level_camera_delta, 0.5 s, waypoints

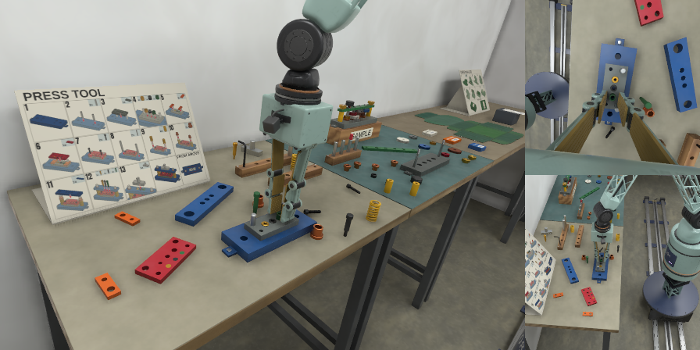R 82 376 654, 0 100 1, -66 0 75, 29. Base. Camera 1292, 4 42 91, 99 -10 0

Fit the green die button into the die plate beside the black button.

R500491500500500500499 B500500500
